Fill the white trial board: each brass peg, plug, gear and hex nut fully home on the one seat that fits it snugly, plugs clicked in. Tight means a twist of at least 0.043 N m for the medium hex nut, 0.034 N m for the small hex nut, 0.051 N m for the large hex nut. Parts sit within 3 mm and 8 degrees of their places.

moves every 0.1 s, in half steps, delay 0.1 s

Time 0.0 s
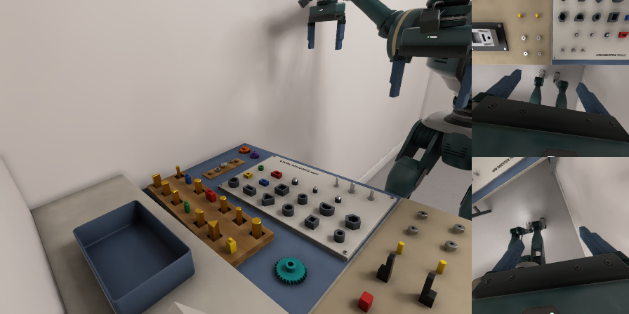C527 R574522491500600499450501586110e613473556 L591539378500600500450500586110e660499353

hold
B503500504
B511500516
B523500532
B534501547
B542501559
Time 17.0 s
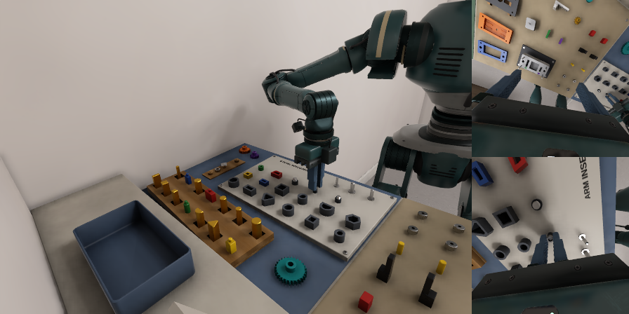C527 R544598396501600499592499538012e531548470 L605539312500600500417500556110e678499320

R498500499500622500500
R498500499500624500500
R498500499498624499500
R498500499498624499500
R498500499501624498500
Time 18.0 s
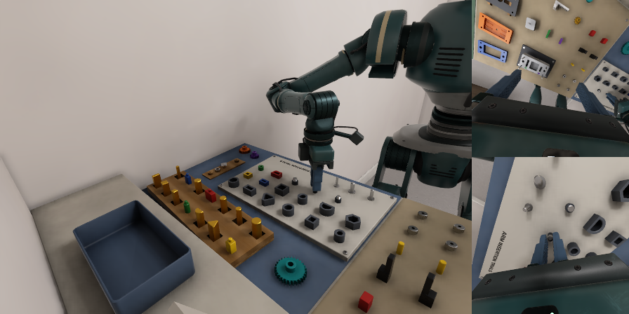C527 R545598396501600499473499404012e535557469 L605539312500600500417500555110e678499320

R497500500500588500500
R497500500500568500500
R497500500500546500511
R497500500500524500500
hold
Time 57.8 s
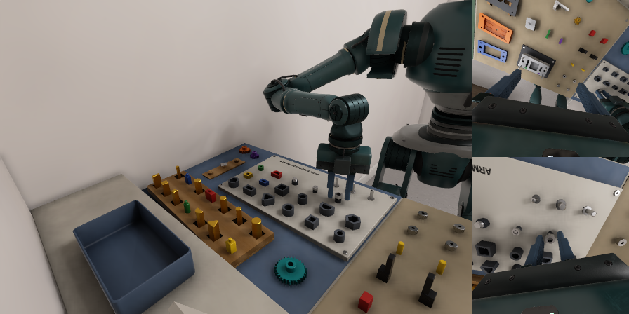C527 R556598384501600499599499483027e530549454 L605539312500600500417500556110e678499320

R500500500499376502500
R499500502499376502500
R500500500500378500500
R498498499502378501500
R500500500500378503500
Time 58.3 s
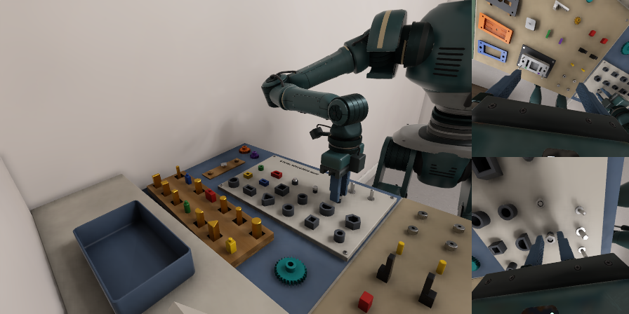C527 R555598384501600499558500581027e529546454 L605539312500600500417500556110e678499320

R500500500499376502500
R500500500500376500500
R498500499500378500500
R500500500500380500500
R500500500500394500500
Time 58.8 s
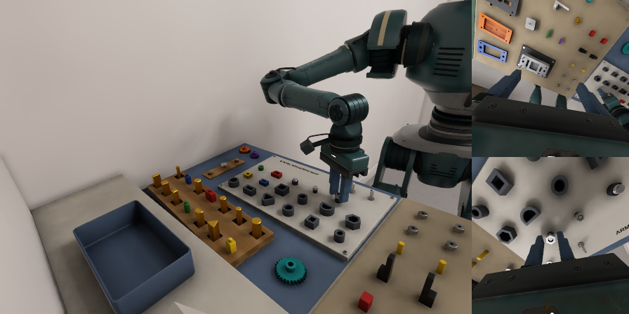C527 R555598384501600499453501588027e528543454 L605539312500600500417500556110e678499320

R500500500500410500500
R500500500500434503500
R500500500500454503481
R500500500500476500500
hold
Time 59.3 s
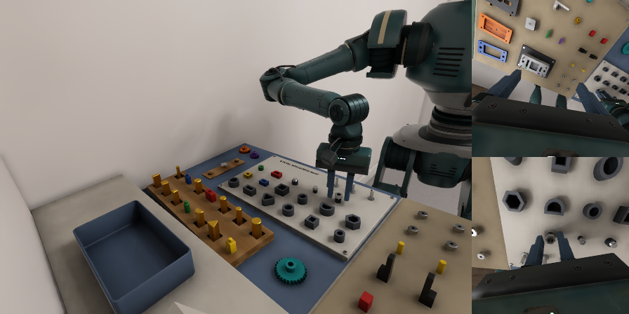C527 R555598384500600499409501541022e528541454 L605539312500600500417500555110e678499320

hold
hold
hold
R500500500500506500500
R500500500500536500500
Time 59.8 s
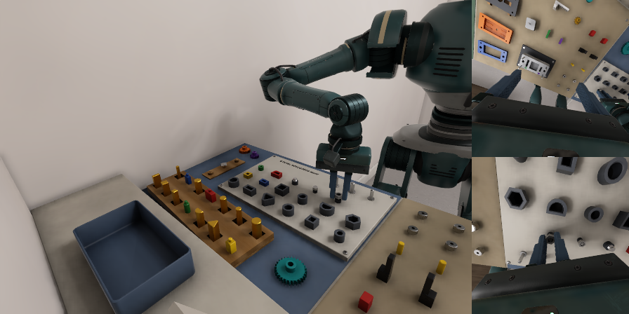C527 R555598384501600499409501542016e528541454 L605539312500600500417500555110e678499320

R500500500500570500500
R500500500500598500500
R500500500501614498500e502504501
R500500500500622497500
R500500500498624499500
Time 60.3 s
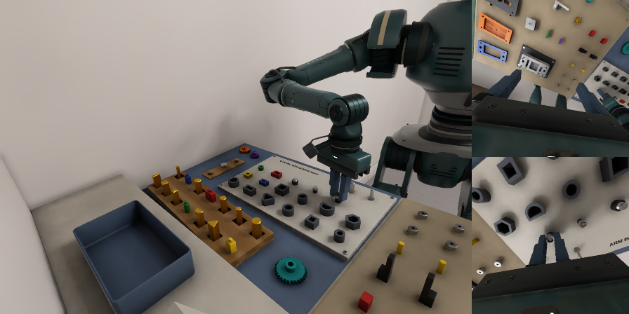C527 R555598384501600500473501596016e528543454 L605539312500600500417500556110e678499320

R500500500498624499500
R501500498498622499500
R501500498498622499500
R501500498498622499500
R501500498498624499500
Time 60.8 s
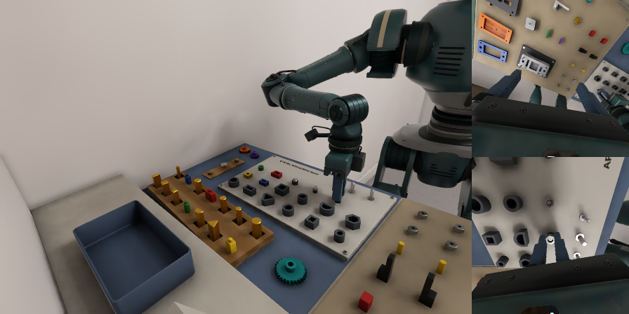C527 R555598384501600500575500566016e530547454 L605539312500600500417500556110e678499320

R501500498498622499500
R501500498498624499500
R500500497498622499500e503508500
R500500497498624499500
R500500497498622499500
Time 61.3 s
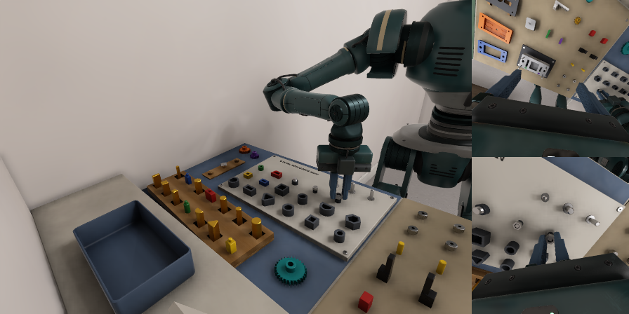C527 R556599384500600500592500461016e531550455 L605539312500600500417500555110e678499320

R500500497498622499500
R500500497498624499500
R500500497498624499500
R500500497498624499500
R500500497498622499500
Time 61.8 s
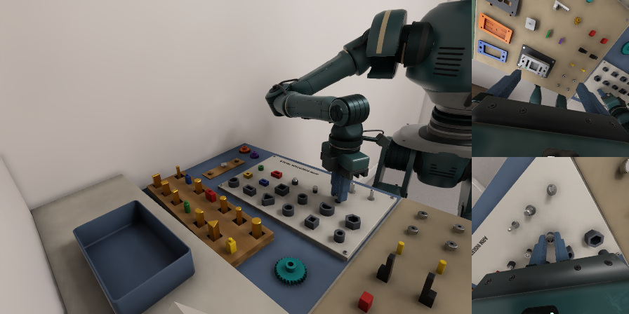C527 R556599384500600500505500400016e533555454 L605539312500600500417500555110e678499320

R498500499498620499500
R498500499498608499500
R498500499498588499500
R498500499498566499500
R498500499498546499511
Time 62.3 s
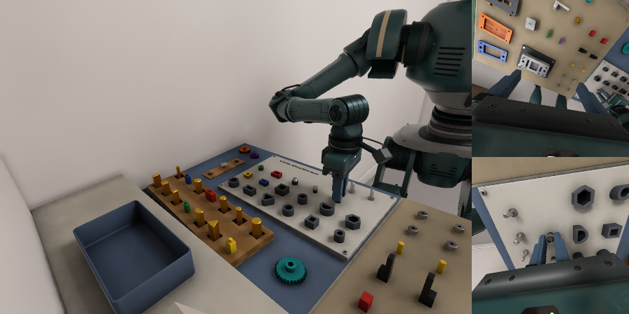C527 R556599384501600499426500432016e536559455 L605539312500600500417500556110e678499320

R498500499500524500500
R500500500
R502500501500502500500
hold
hold
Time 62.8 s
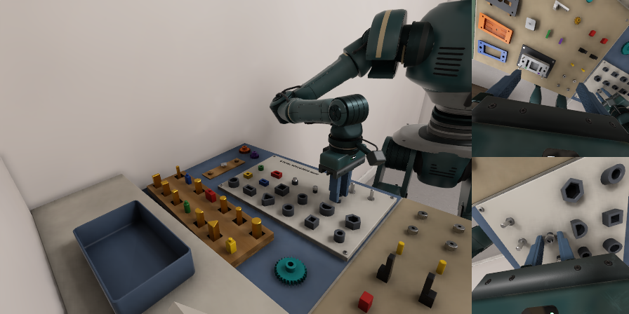C527 R556599384501600499419500441027e536560455 L605539312500600500417500556110e678499320

hold
R500500500500464500500
R502500501500424500500
R500500500499398502500
R502500501499384502500
R500498500500380503500
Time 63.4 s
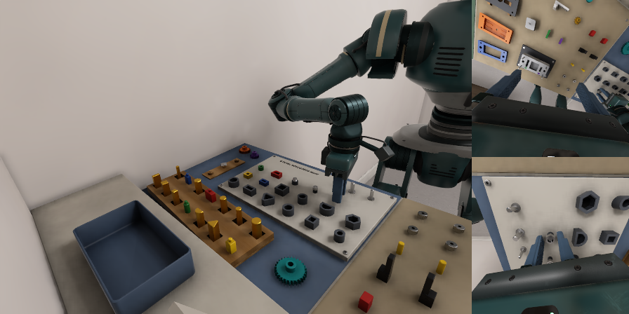C527 R556599384501600499463499407027e534556455 L605539312500600500417500555110e678499320

R500498500502378501500
R500500500500378500500
R500500500500376500500
R500500500499376502500
R500500500499378502500
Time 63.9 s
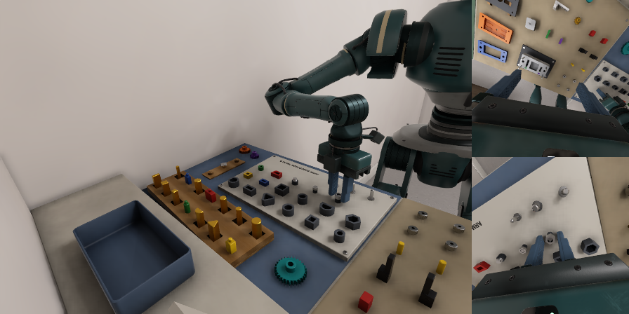C527 R556598384501600499568499426027e531551455 L605539312500600500417500555110e678499320

R500500500500378500500
R500500500502376501500
R500500500500376503500
R499500502499378502500
R499500502500378500500
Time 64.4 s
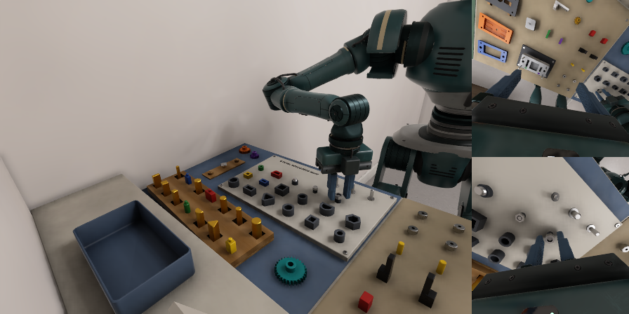C527 R556599384500600499596500529027e530547455 L605539312500600500417500555110e678499320

R500500500500378500500
R498500499500378500500
R500500500502376501500
R500500500500376503500
R501500498499378502500
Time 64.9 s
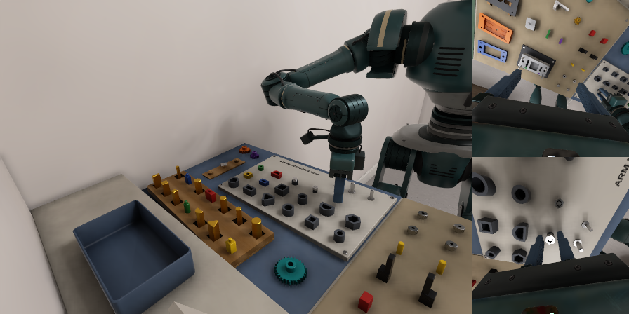C527 R555599384501600499516500599027e529544454 L605539312500600500417500555110e678499320

R500500500500378500500
R500498500500380500500
R500500500502394501500
R500500500502410501500
R500500500500434500500
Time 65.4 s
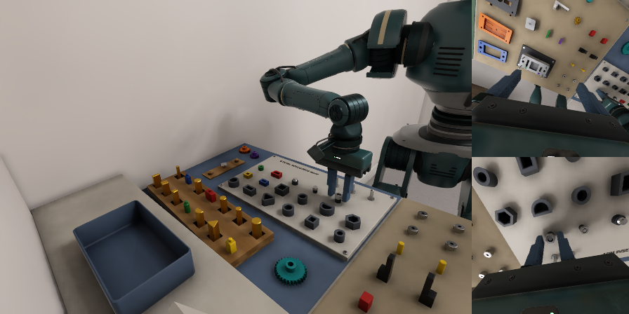C527 R556598384501600499424501565027e528542454 L605539312500600500417500556110e678499320

R500500500500454500481
R500500500500476500500
hold
hold
R500500500500506500500
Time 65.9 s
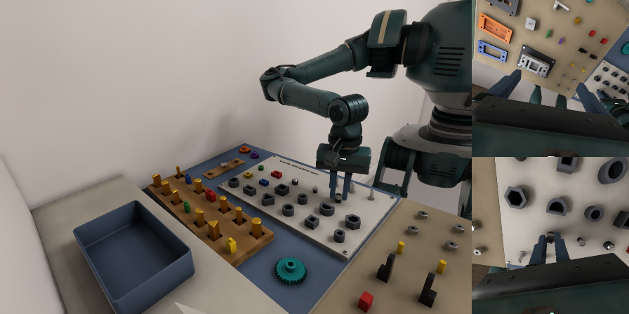C527 R555598384501600499408501540016e528541454 L605539312500600500417500556110e678499320

R500500500500536500500
R500500500500570500500
R500500500498598499500
R500500500498614499500e502504501
R500500500498622499500
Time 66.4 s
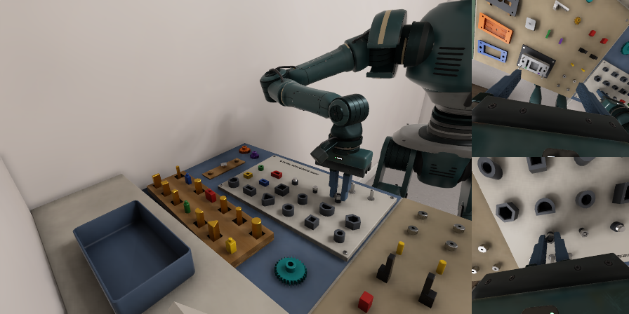C527 R556599384501600499443501582016e528543454 L605539312500600500417500555110e678499320

R500500500500624497500
R500500500500624497500
R500500500498622499500
R500500500500624500500
R500500500501624498500
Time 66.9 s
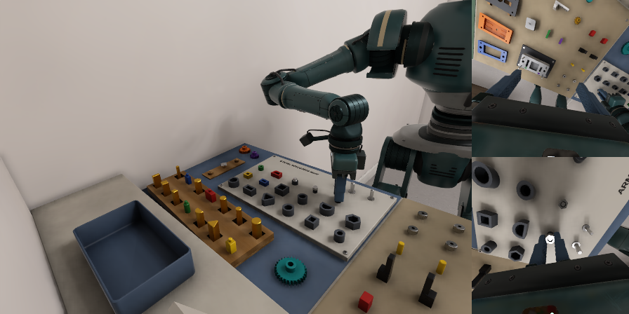C527 R556599384501600499549500587016e529546454 L605539312500600500417500555110e678499320

R500500500498622499500
R500500500498622499500
R502500501500622497500
R502500501500622497500
R502500501501624498500e503510503
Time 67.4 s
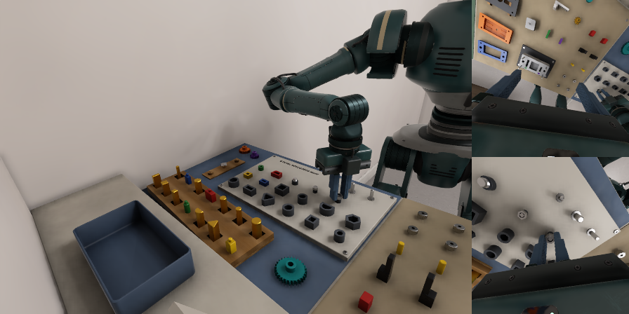C527 R555599384501600499600499494016e531550455 L605539312500600500417500556110e678499320

R502500501501624498500
R502500501500622497500
R502500501500622497500
R503500500500622497500
R503500500500624497500
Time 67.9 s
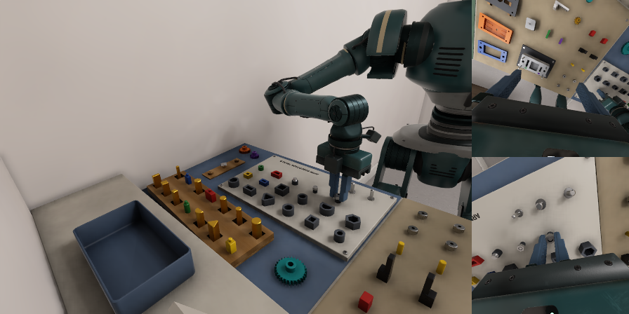C527 R555599384500600499538499408016e532554455 L605539312500600500417500556110e678499320

R503500500500624497500
R503500500500620497500
R503500500500606497500
R503500500500588497500
R501500498498566499500
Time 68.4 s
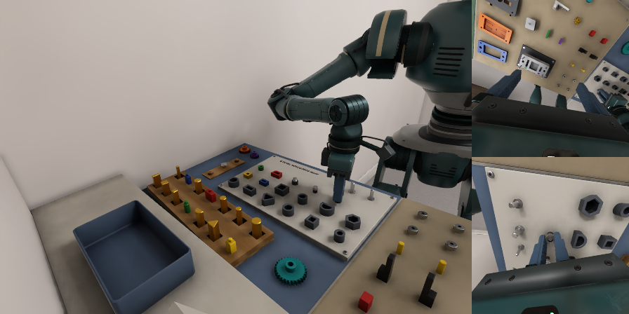C527 R555599384500600499439500420016e535559455 L605539312500600500417500556110e678499320

R501500498498546499511
R501500498498524499500
hold
hold
hold
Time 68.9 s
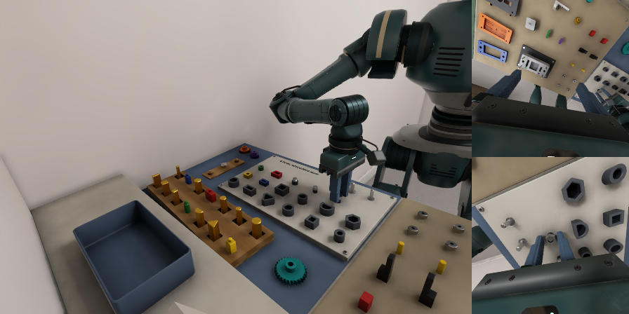C527 R556599384501600499419500441027e536560455 L605539312500600500417500555110e678499320

hold
R500500500502464501500
R498500499502426501500
R498500499502398501500
R500500500500386500500
R500500500500378500500
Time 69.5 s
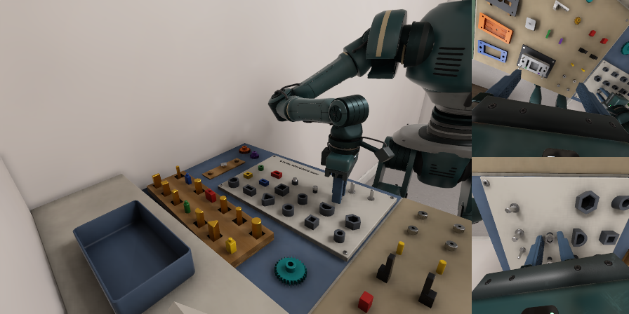C527 R556599384501600500463500407027e534556455 L605539312500600500417500555110e678499320

R500500500500378500500
R500500500499378502500
R500500500499378502500
R499500502502376501500
R500500500502376501500
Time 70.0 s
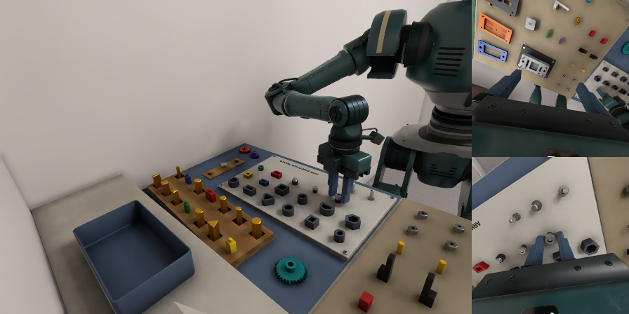C527 R555599384501600499567499426027e531551454 L605539312500600500417500556110e678499320

R500500500500376500500
R500500500500378500500
R500498500500378500500
R500500500500376500500
R498500499499378502500
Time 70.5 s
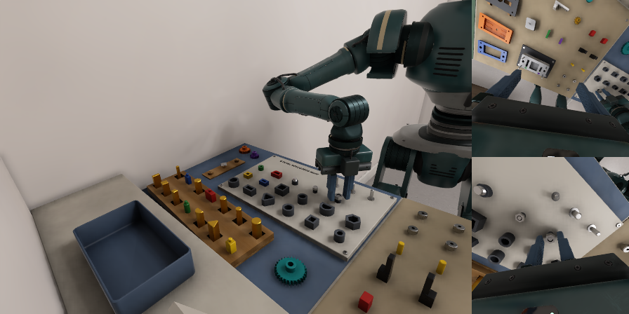C527 R555599384501600500596499528027e530547454 L605539312500600500417500556110e678499320

R499500502499378502500
R500498500500376500500
R500500500500376500500
R500500500500376500500
R500500500502378501500
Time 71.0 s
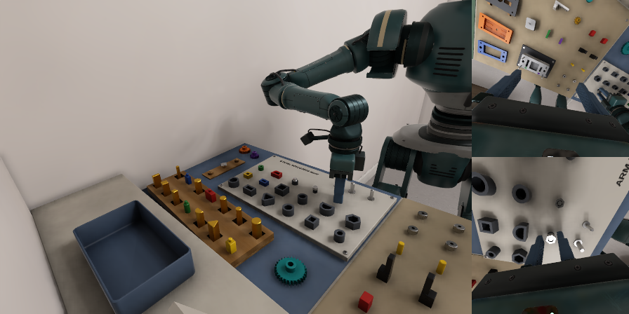C527 R555599384501600499517501599027e529544454 L605539312500600500417500555110e678499320

R500500500502376501500
R498500499500380500500
R500500500500394500500
R500500500499412502500
R500500500500432500500
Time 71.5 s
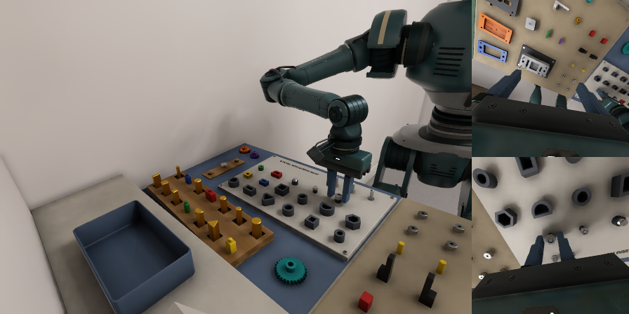C527 R555599384501600499424501564027e528542454 L605539312500600500417500556110e678499320

R500500500500454500481
R500500500500476500500
R500500500
hold
hold
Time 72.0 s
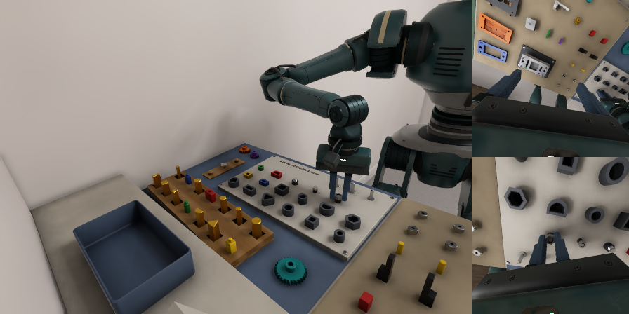C527 R555599384501600499408501540016e528541454 L605539312500600500417500555110e678499320

hold
R500500500500536500500
R500500500500574500500
R500500500500598500500
R500500500500608500500e500502500
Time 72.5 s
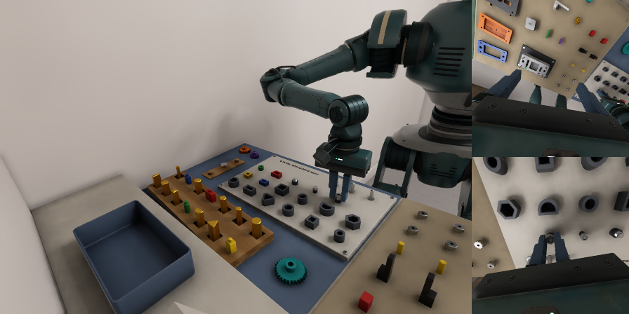C527 R555599384501600499434501575016e528543454 L605539312500600500417500556110e678499320

R500500500500614500500
R500500500498616499500
R500500500498616499500
R501500498498616499500
R501500498498616499500
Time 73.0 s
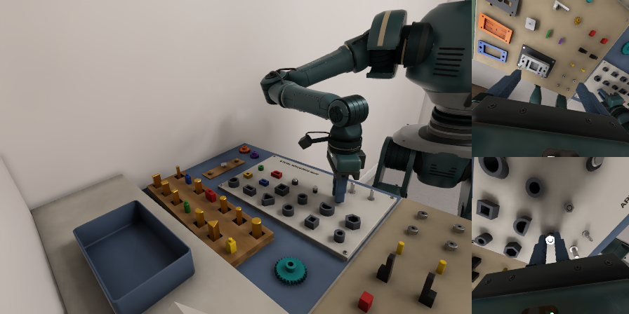C527 R555599384500600500533500594016e529545454 L605539312500600500417500555110e678499320

R501500498498616499500
R501500498498616499500
R501500498498616499500
R500500497498616499500
R500500497498618499500
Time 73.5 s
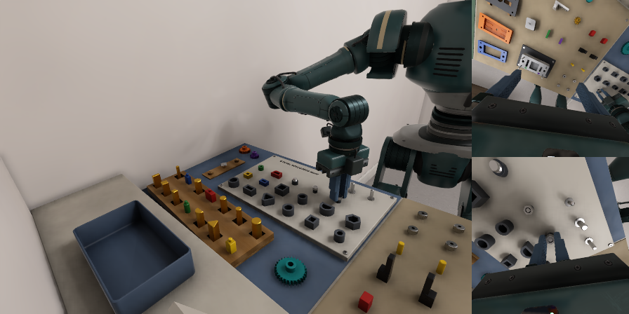C527 R555599384501600500598500518016e530548454 L605539312500600500417500556110e678499320

R500500497498618499500
R500500497498614499500
R500500497498602499500
R500500497498588499500e503504500
R500500497498568499500
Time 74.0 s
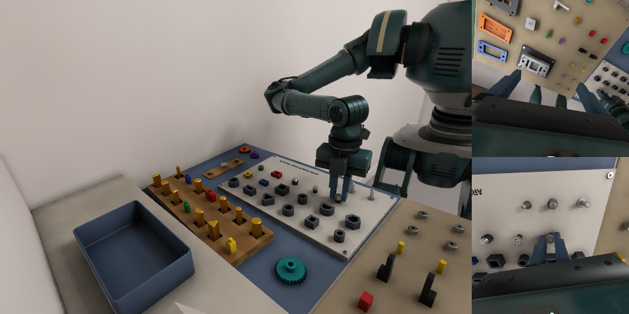C527 R556599384501600500571499429016e531552455 L605539312500600500417500556110e678499320

R498500496500550500500
R498500496500542500500
R498500496497540500500
R497500497497540500500
R497500497500540500500
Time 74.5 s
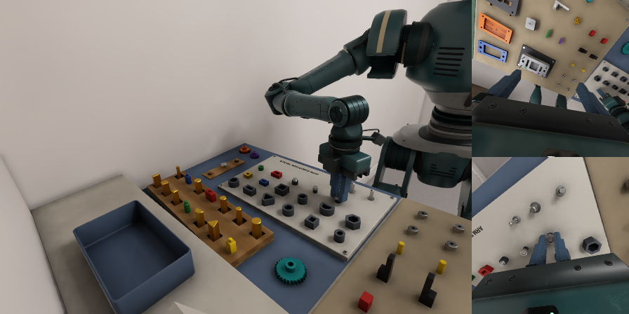C527 R556599384501600500536499407016e532553455 L605539312500600500417500555110e678499320

R497500497500542500500
R498500499499540502500
R498500499499530502500
R500500500500494500500
hold
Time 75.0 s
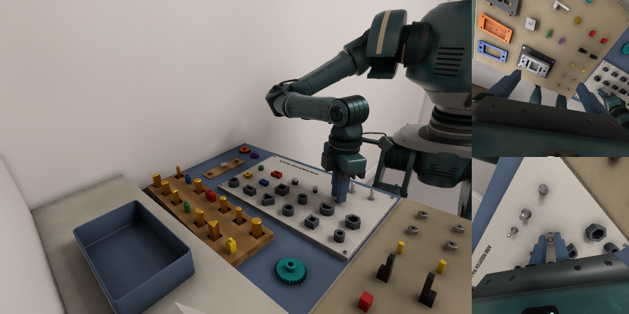C527 R556599384501600500515500401017e533554455 L605539312500600500417500555110e678499320

hold
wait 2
R500500500500502500500
R500500500500506500500
hold
hold
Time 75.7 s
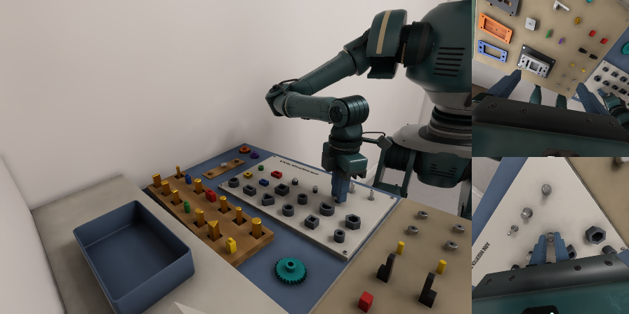C527 R556599384501600500517500401016e532554455 L605539312500600500417500555110e678499320

hold
R500500500500504500510
R500500500500504500509
hold
hold
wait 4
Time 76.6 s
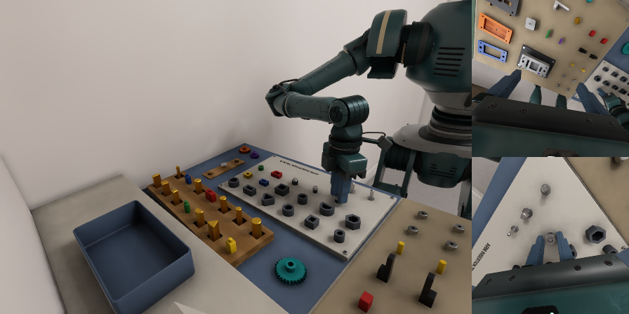C527 R556599384501600500515500401025e533554455 L605539312500600500417500556110e678499320

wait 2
R500478500
R496456502500496500505
R479440516500486500500
R455438536499472502500
R430460556500456503500
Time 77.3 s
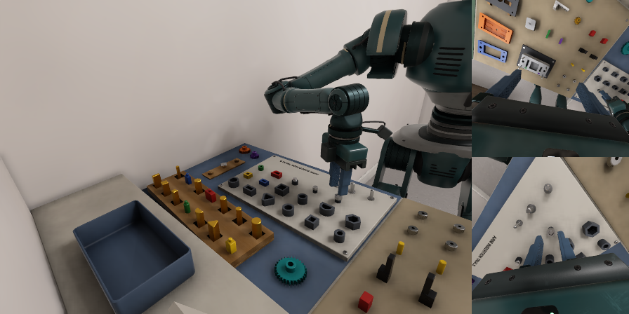C527 R553590386500600500522499403030e530548458 L605539312500600500417500555110e678499320

R413484571500442503500
R405498577499438502500
R402500577497436503500
R404502576497436503500
R405502577496436502500
